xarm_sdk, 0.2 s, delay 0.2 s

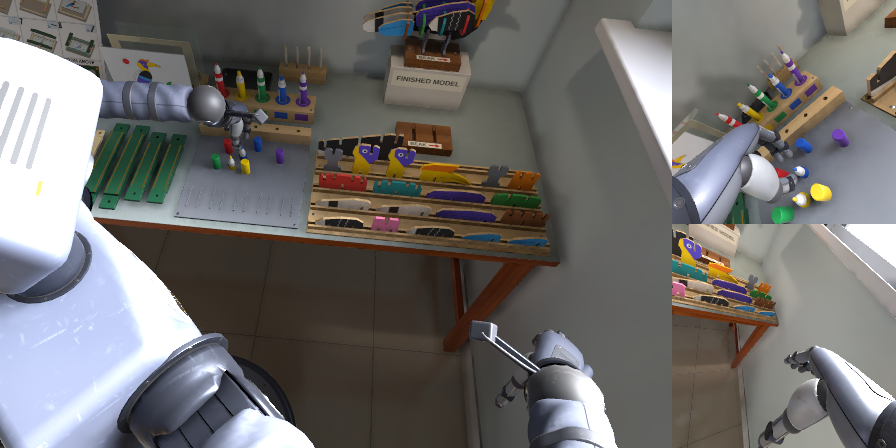R 437 -427 994, 0 0 -100, 100 0 0, 96, tips 15 -12 123, 21 106 124, 4 106 125, -13 107 122, -28 104 102. L 507 345 854, 0 0 -100, -82 -57 0, 22, tips 15 -29 124, 24 -65 125, 7 -66 125, -10 -40 66, -21 -39 59. Base. Camera 79 -320 1649, 44 34 -83, 69 -72 6
right.set_servo_cartesian([436.5, -426.9, 994.4, -180.0, -0.1, 90.1])
right.set_gripper_position(850)
right.move_thumb(14.9, -12.0, 123.1)
right.move_index(21.1, 105.6, 124.2)
right.move_middle(3.9, 106.3, 125.3)
right.move_ring(-12.6, 106.7, 121.6)
right.move_little(-28.2, 104.3, 102.2)
left.set_servo_cartesian([507.2, 344.5, 854.4, 179.9, 0.2, -55.4])
left.set_gripper_position(192)
left.move_thumb(15.2, -28.6, 124.2)
left.move_index(24.4, -64.8, 124.8)
left.move_middle(6.7, -65.8, 125.2)
left.move_ring(-9.7, -40.4, 65.8)
left.move_little(-21.1, -39.2, 59.3)
base.move(0.0, 0.0, 0.0)

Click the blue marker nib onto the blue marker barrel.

right.set_servo_cartesian([436.5, -427.0, 994.3, -180.0, -0.1, 90.1])
left.set_servo_cartesian([507.4, 345.2, 815.5, 179.9, 0.2, -55.4])
left.set_gripper_position(152)
left.move_thumb(15.2, -32.6, 124.2)
left.move_index(23.4, -61.8, 124.8)
left.move_middle(6.7, -61.8, 125.2)
left.move_ring(-9.8, -40.4, 66.0)
left.move_little(-20.7, -39.2, 59.0)
